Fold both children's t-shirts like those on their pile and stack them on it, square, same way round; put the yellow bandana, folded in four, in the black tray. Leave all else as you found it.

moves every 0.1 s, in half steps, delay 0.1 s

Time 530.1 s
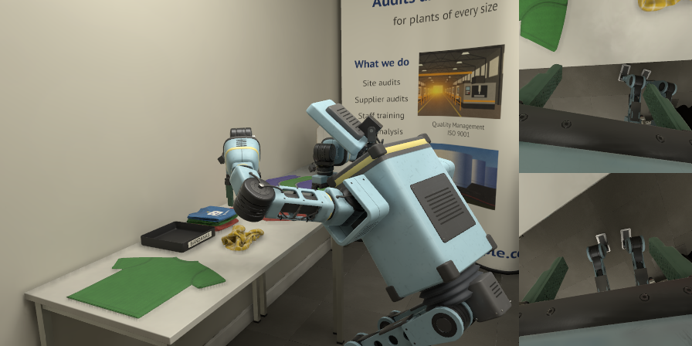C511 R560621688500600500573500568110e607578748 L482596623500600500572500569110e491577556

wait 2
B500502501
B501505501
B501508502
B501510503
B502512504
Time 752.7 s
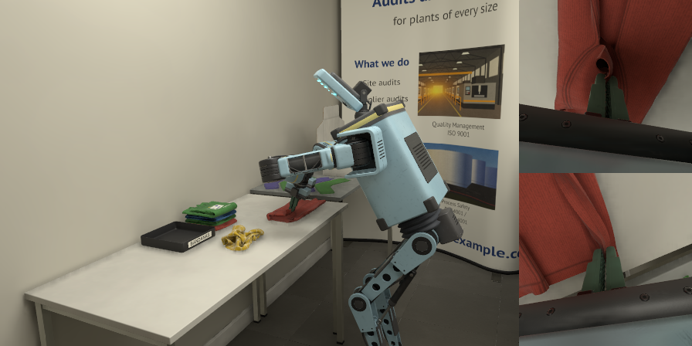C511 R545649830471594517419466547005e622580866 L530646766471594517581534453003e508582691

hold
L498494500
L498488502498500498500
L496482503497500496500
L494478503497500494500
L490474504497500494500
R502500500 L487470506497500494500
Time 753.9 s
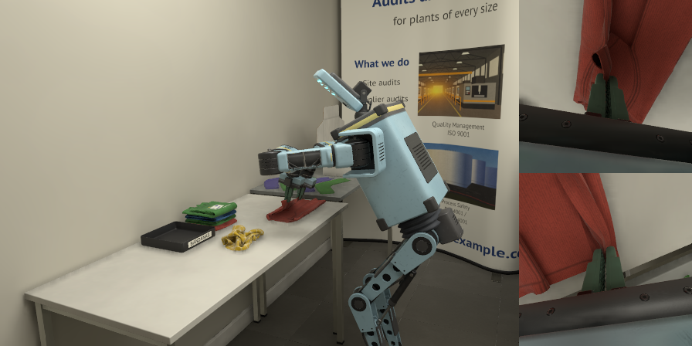C511 R545649830471594517419466547005e622580866 L524633769480597512584523451003e507574692

L463480522497500494500
L465482522497500494500
L468484517497500496500
R502500498 L481492509
L496502503500500502500
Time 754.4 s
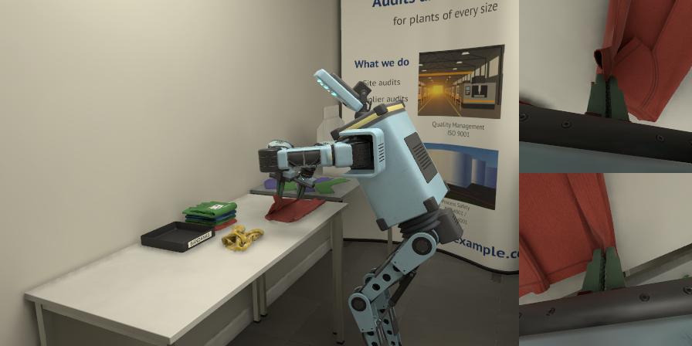C511 R545649830471594517419466547005e622580866 L515628774484598509585519451003e508572695

L511512494503500506500
L524522488506500509500
L530530483506500509500
L529534481506500509500e500512490
L524532484505500507500
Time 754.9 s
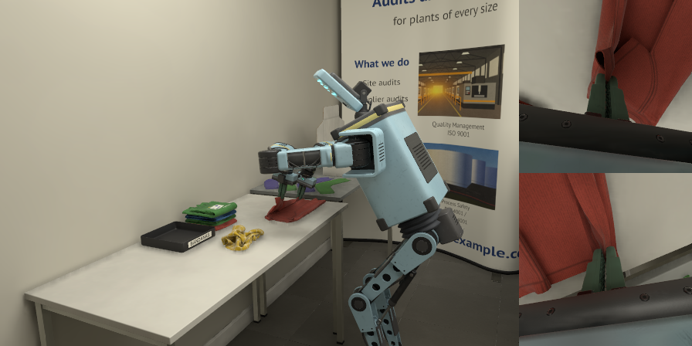C511 R546649830471594517419466547005e622580866 L520634772478597513584525451003e507575693

L520532489505500507500
R502500500 L517532491503500506500
L513530494503500506500
L511526494503500504500
L509524494503500504500
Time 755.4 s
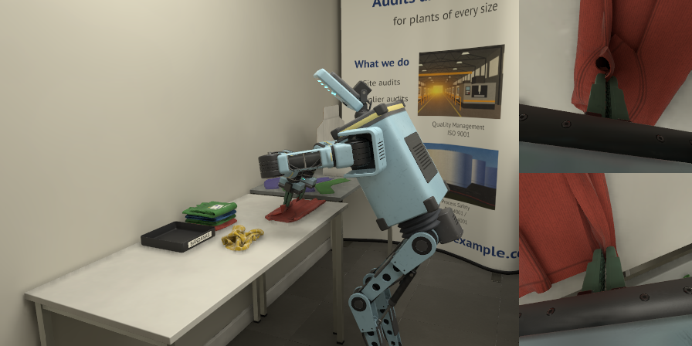C511 R546648830471594517419466547005e622579866 L525642769472595516582532452003e508580692

L504518497
L504514497500500502500
hold
hold
hold
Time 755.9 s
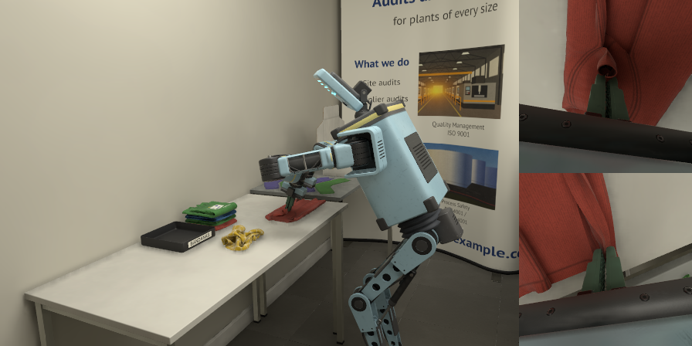C511 R546648830471594517419466547005e622579866 L526646768471594517581534453003e508581692

hold
R500498500500500502525 L500498500500500500532
L500494500
R500498500
hold
hold
